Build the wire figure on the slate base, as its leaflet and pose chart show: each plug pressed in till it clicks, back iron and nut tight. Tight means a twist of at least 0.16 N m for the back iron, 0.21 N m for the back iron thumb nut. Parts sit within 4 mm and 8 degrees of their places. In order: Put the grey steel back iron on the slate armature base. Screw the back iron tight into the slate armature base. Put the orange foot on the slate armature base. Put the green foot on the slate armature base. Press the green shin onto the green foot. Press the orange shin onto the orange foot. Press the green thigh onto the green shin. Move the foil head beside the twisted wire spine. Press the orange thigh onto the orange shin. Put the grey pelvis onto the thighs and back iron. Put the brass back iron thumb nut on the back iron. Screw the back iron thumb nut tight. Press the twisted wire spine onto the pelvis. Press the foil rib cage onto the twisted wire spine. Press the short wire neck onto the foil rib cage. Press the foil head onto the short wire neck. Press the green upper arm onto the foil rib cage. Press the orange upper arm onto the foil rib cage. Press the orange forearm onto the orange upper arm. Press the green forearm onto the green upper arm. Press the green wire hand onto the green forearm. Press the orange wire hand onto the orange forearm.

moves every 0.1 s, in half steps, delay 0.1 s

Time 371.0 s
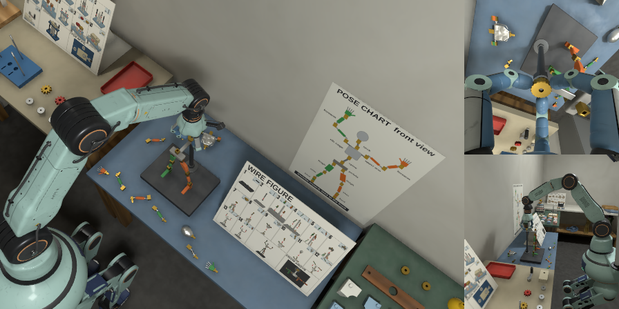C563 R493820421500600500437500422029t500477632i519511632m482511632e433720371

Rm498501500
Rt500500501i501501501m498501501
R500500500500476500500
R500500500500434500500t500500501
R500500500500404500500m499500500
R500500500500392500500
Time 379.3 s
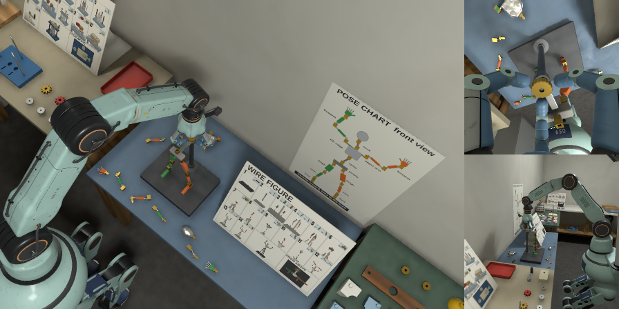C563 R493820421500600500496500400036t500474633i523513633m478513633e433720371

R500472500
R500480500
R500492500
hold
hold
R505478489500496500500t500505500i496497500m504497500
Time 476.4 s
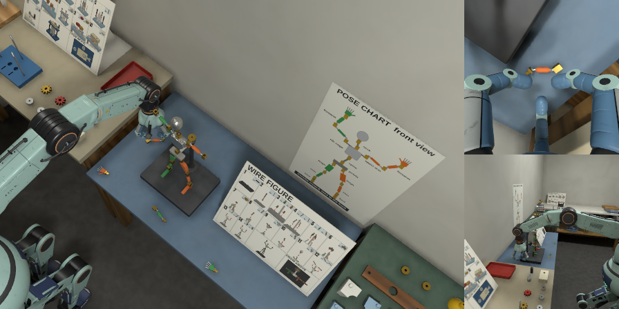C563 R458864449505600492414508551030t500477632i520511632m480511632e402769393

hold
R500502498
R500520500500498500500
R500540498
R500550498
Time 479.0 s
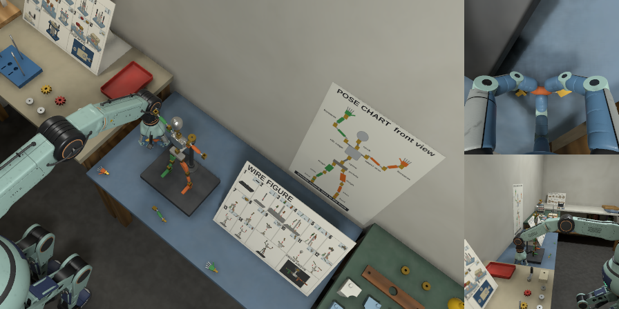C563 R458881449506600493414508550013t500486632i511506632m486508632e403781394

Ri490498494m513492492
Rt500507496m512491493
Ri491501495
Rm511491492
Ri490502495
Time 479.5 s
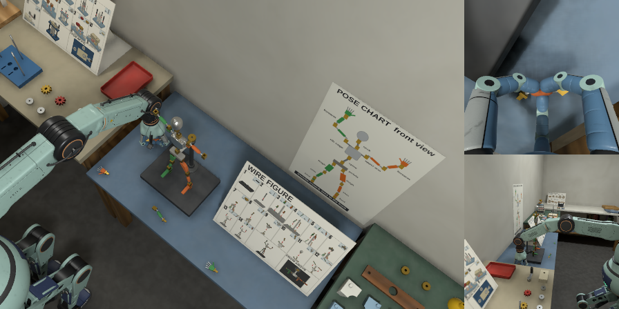C563 R458881449506600493414508550008t500488631i509501630m487509632e403781394

hold
hold
Ri490503495m511490491
hold
hold
Ri489504495m511489491
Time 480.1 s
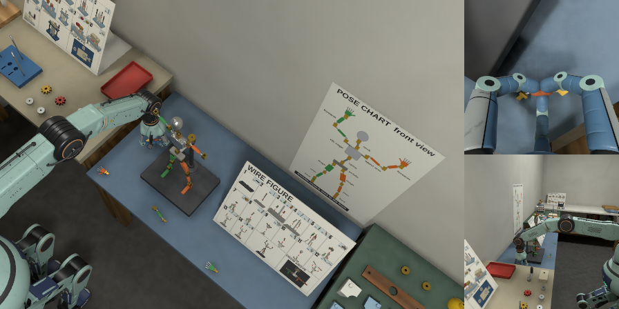C563 R458881449506600493414508550008t500489631i509501630m487509632e403781394

hold
Ri489505495
R500498500
R500492500
R500482500t500506495i489506496m511488491
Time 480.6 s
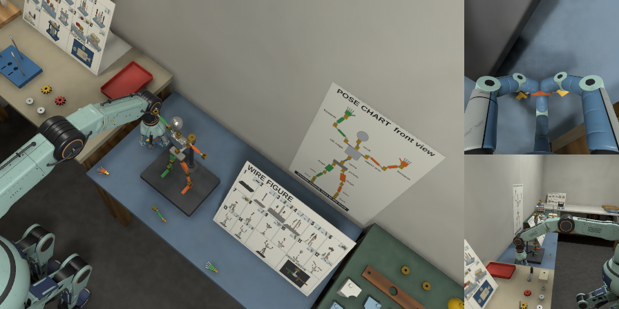C563 R458881449506600493414508550008t500489631i509502630m487508632e403781394

R500474500
R500468500i491498493m513492492
R500472500
hold
hold
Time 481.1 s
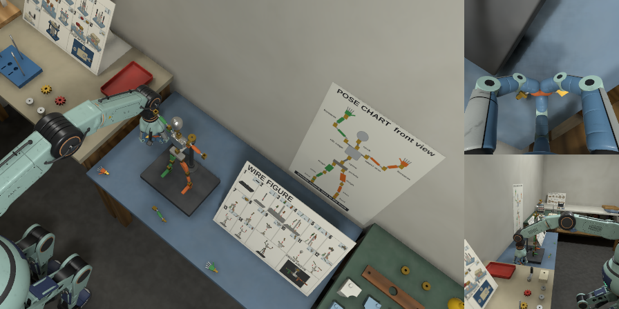C563 R458874449506600493414508550008t500489631i509500630m487509632e403775394

R500500500
Rt500506496i491501495m511490492
R496490496504506502500
R489476487509518507500
R481468474519534512500
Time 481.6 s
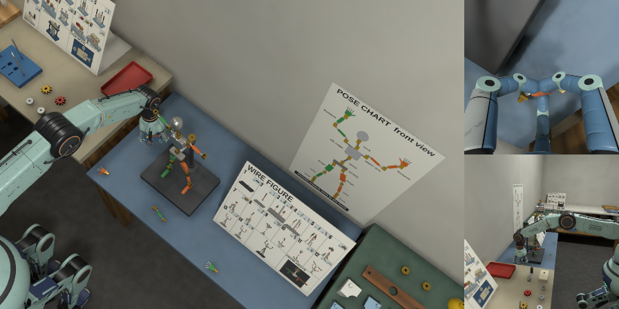C563 R458873448504600495415506553007t500489631i509499630m488509632e403771393

R473466457526550517500
R471462438528564521500i491503495m510489491
R473454422526574521500
R478440411521580525500
R485424406519580530500
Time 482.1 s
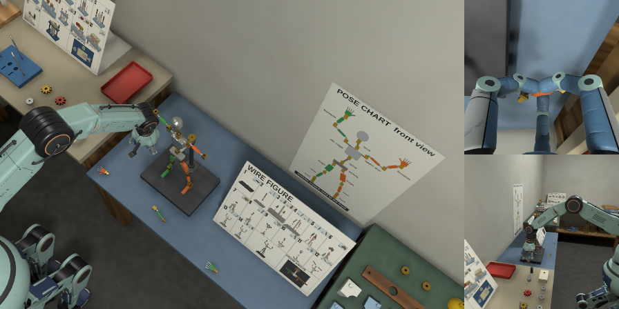C563 R451864436493598517449482584007t500489631i509499630m488509632e403748382

R493406417516572538500
R501394436517558546500
R510386449520550555500
R515382453525548561500i490504495m510488491
R523382454531548564500
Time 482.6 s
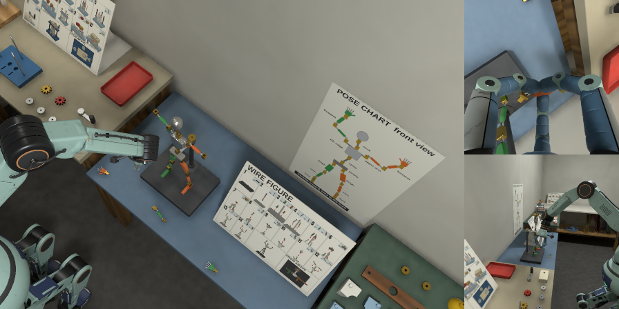C563 R449835415474585545524460589007t500489631i509499630m488509632e403728359

R529384455535550560500
R539388456538552557500
R547392455541554549500
R557396456542556541500
R563398457543556531500i490505495m510487491
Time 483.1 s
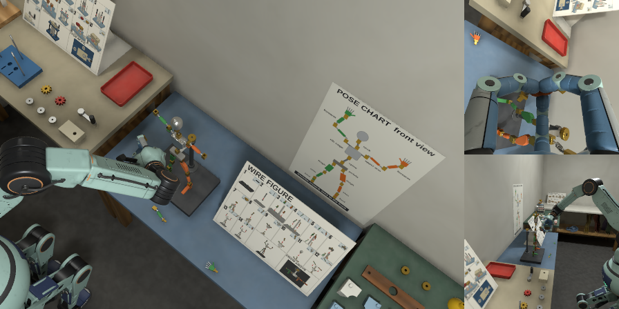C563 R457806405469552580575461554007t500489631i508500630m488509632e406725346

R571404460542558519500
R579406465539560509500
R584416471538560504500
R591424480538564502500
R592444490538562502500
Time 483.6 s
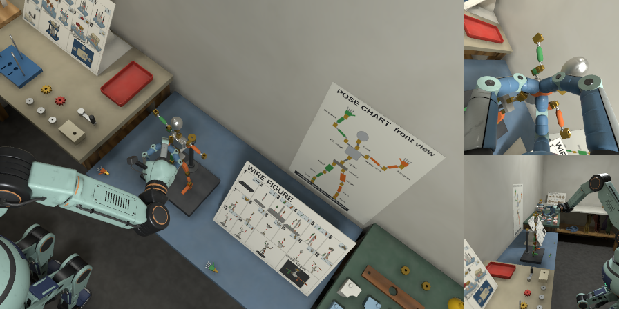C563 R478780396513515598594466493007t500489631i508500630m487508632e401718338

R593466499536560506500i490506496
R582490501529550507500
R564508501521534506500
R544514499513520506500
Ri492500494m513493492
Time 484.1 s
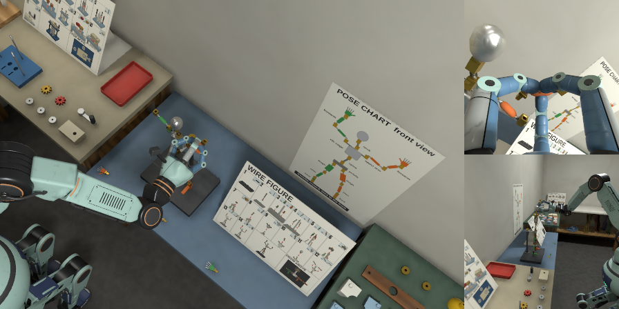C563 R501772394555492583581480444007t500489631i508500630m486508632e401719341

hold
hold
hold
hold
R502500502i491501494m511490492
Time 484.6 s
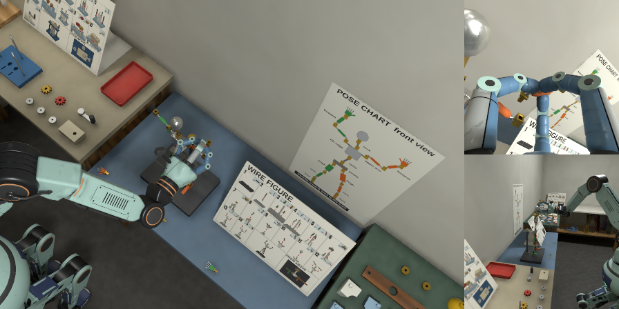C563 R503773394558490581579482441007t500489631i509499630m488509632e403720342

hold
hold
hold
R507506491
R514512481
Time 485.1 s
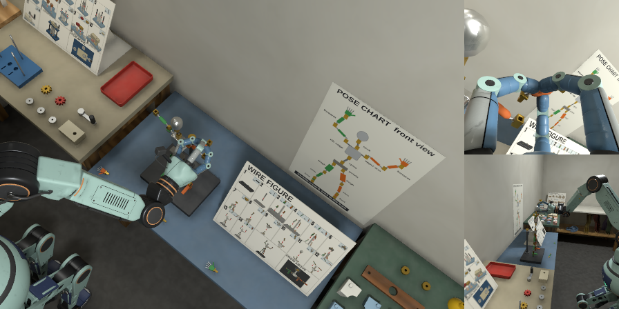C563 R504773394558490581579482441007t500489631i508499630m488509632e403721342

R516516480502500502500
R514516483
R507512491i491502494m510489492
R502510496
hold
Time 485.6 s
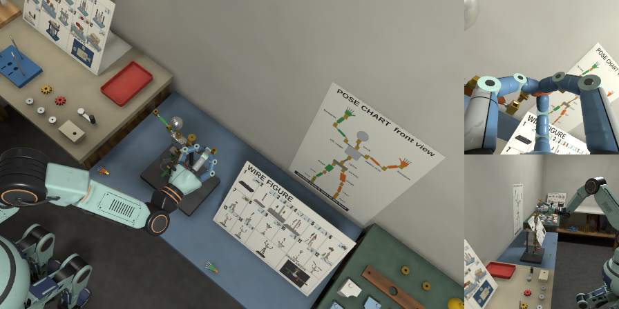C563 R507777390558490581579483441007t500489631i508499630m488509632e407724340

hold
hold
R500504502498498498500
R502510502
R502514502498498498500
R502514502
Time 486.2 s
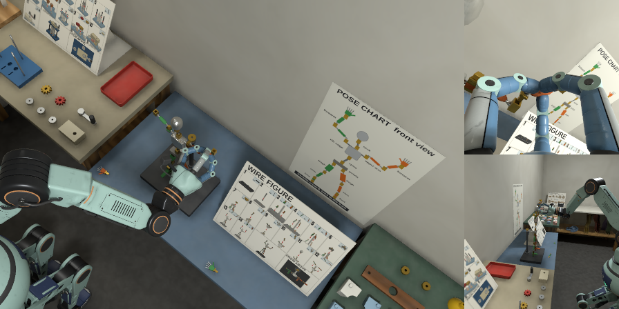C563 R507778390557490581579482442007t500489631i508499630m488509632e408725340

R500514500m510488492
R500514500
R500512500
R500510500
R500508500
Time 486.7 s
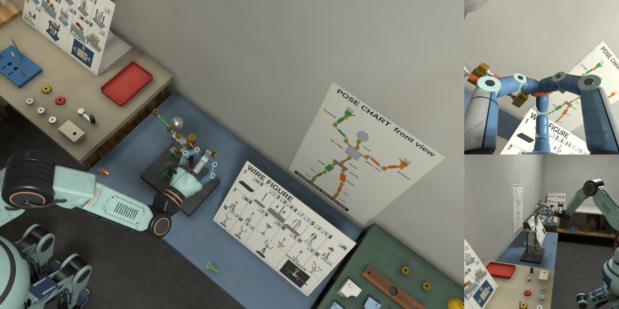C563 R507781390557490582579481442007t500489631i508499630m487509632e410727340

Ri490503494m510487491
hold
hold
R500502502
R500498502
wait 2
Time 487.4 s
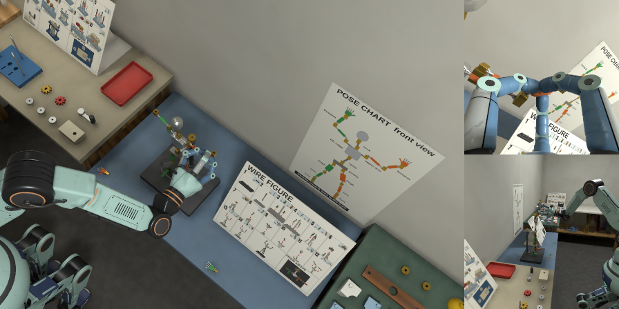C563 R507781390557490582579481442007t500489631i508499629m487509632e410727340

hold
Rt500503498i496501497m505494496
Rt500501500i499500500m501500500
Rt500498500i502501500m498501500
Rt500496500i503502500m497501500
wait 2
Ri502501500
Ri502501501m502499500
hold
Ri501501501
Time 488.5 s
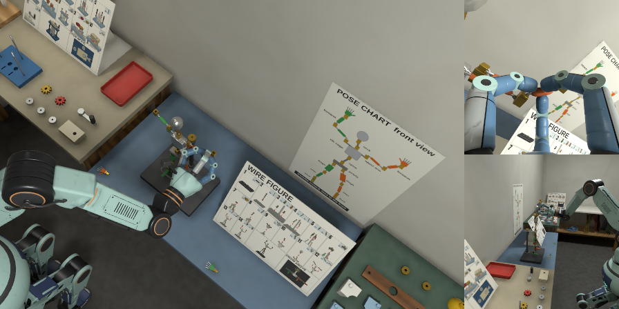C563 R507781390557490582579481442014t500485631i512501629m485510632e410727340

R497500494i501502501
R488502483
R486502482i500501500m501499500
R493502491t500499500i502503501
Rt500498501i502504502m499500501
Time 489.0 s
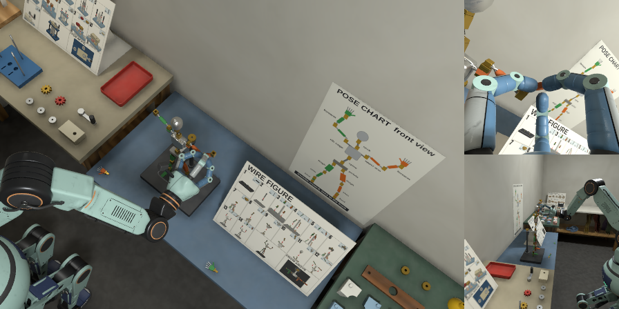C563 R505782387557490581579481442014t500485631i513503630m487509632e409726339

Ri502505502
hold
R491506491501498506500t500494501i505505501m494503500
R475516473502494518500
R465530468504490539500
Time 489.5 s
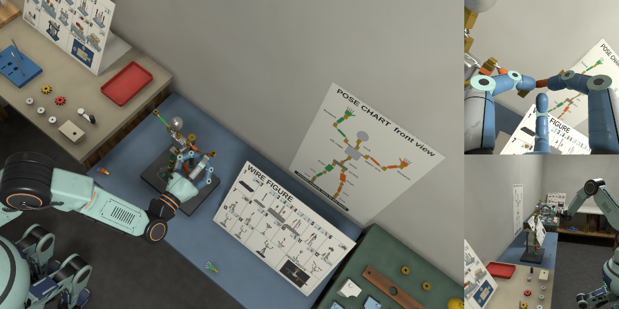C563 R503784385556493583581486444025t500479633i517509632m482511632e408725338

R466548478505486563500t500498500i502502500m498501500
R469560488505486581500i501501500
R471566493500490589500
R471568493496496590500
R469568492490502589500
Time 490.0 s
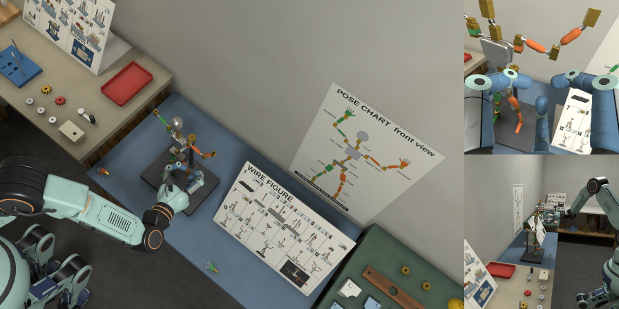C563 R494798381543522588577541452029t500477633i519511633m480512632e407723335

R468568494484508587500
R470568497479512582500
R470570497475518578500
R468570494470526573500
R468566494466530565500
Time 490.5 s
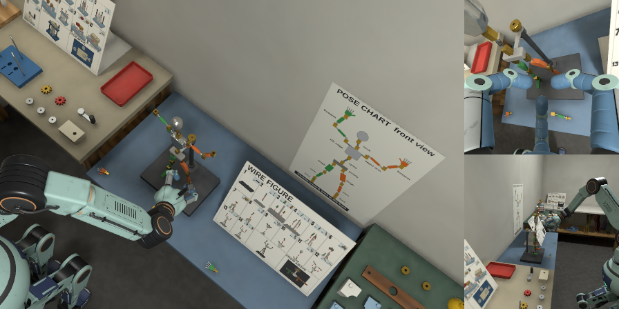C563 R486819380520561577524573436029t500477633i519511633m480512632e408724336

R470568495463534560500
R470568495462538552500
R470568495459540544500
R470568497457544537500
R470568497458544531500
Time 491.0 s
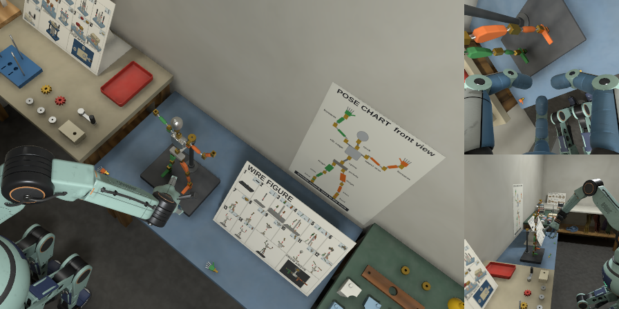C563 R477838377504588547466545418029t500477633i519511633m480512632e408726343

R470568497459544525500
R470568495458544517500
R472564495461542510500
R474558497467536504500
R478548498476530501500
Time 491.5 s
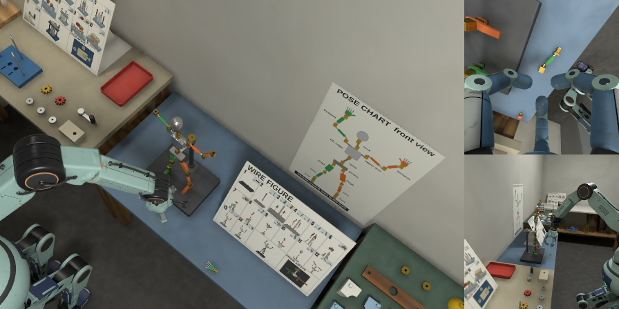C563 R469858375499599510427506432029t500477633i519511633m480512632e410734355

R482540498480524500500
R488526499486516498500
hold
R498502500498502500500
hold
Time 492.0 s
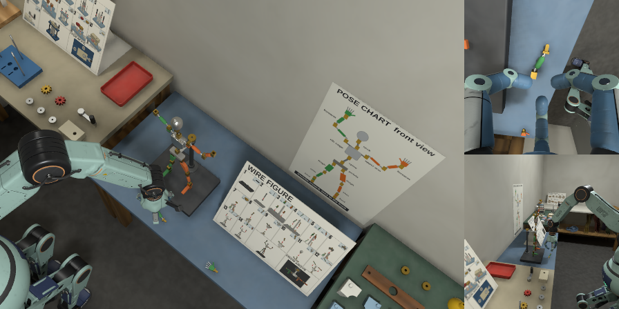C563 R466864375500600500419500442029t500477633i519511633m480512632e411736359

hold
R500522498
R502542496
R505550494
R504550496
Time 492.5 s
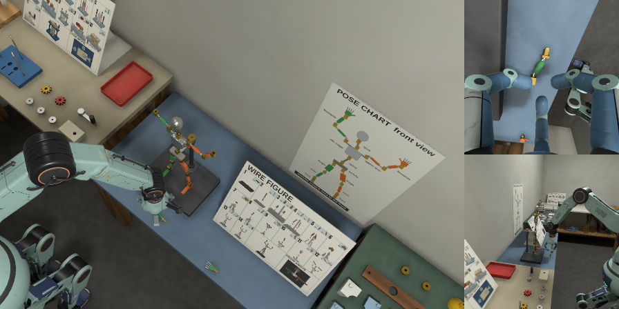C563 R466870374500600500419500441029t500477633i519511633m480512632e413739359

R502546498
R500540498
R500532498
R500524500
R500514500
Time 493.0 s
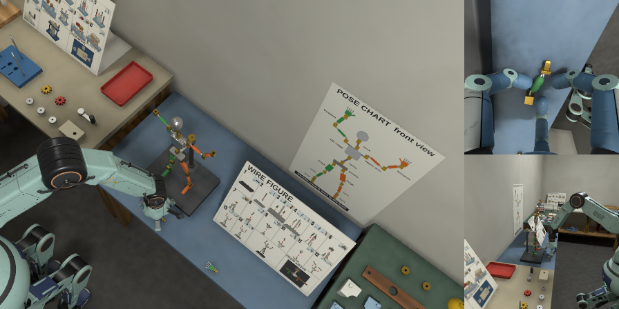C563 R467881374500600500419500442029t500477633i519511633m480512632e418748361

hold
R500500500
hold
Rt500505500i496498500m504497500
hold
Rt500505500i496498500
